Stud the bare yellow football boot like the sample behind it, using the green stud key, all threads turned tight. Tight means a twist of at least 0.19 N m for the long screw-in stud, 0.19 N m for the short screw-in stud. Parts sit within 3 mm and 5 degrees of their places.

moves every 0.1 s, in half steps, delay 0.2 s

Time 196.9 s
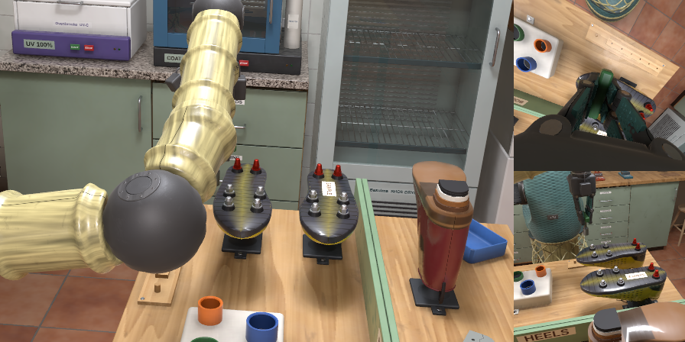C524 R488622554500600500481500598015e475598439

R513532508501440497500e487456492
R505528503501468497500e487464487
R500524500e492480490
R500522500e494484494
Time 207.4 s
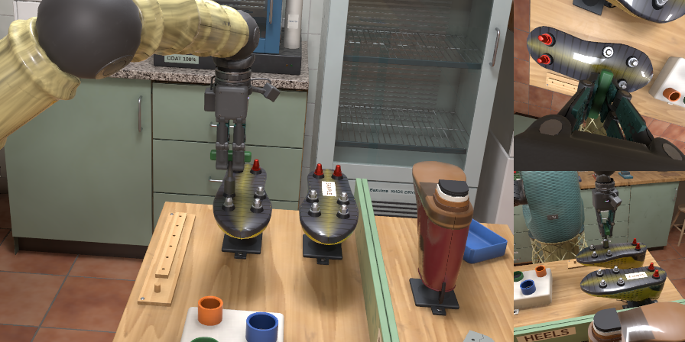C524 R493633571500600500496500400015e454549460

R500496500
R500488500
R498478501500494500500
R498468501500458500500e510514486
R501466502499420498500e523532480
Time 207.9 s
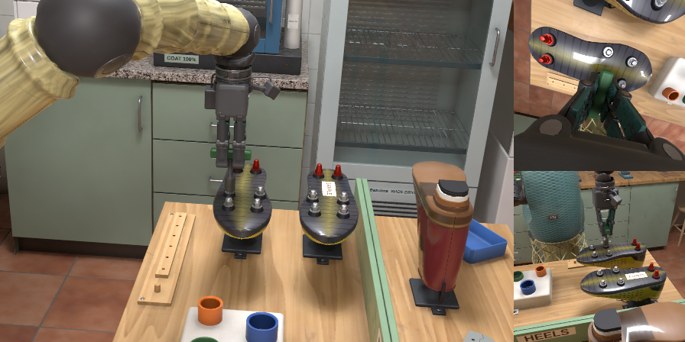C524 R493632571500600500496500400015e454548460

R504474507500404500500e528540490
R502484518498402501500e530542502
R501492527497402499500e532544514
R502498531499402498500e532546519
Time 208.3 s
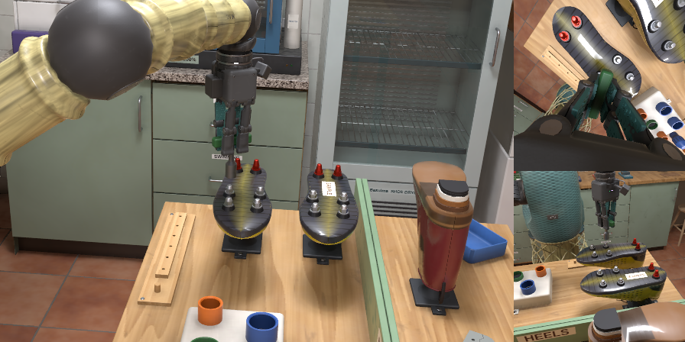C524 R494625572500600500553500415015e458554457

R504500530500400500500e530548521
R504500530500400500500e527544523
R502502531499402498500e524540528
R503500533499402498500e522540528
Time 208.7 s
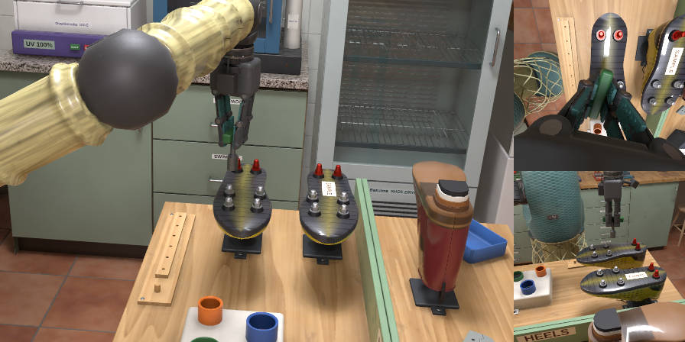C524 R494625578500600500597500474015e465564461

R504500530500402500500e522542528
R502502531500402500500e520540529
R502500531499402498500e517536530
R502500531499400498500e515534531
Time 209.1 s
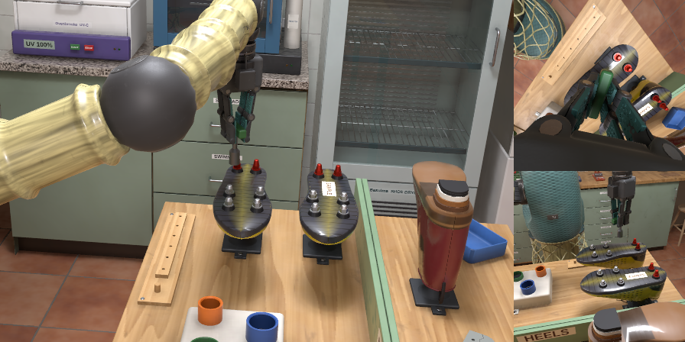C524 R495625585500600500588500548015e470573467

R502500531500400500500e513532532
R504500530500402500500e511532532
R504500530499402498500e509530533
R502500531499402498500e508530531
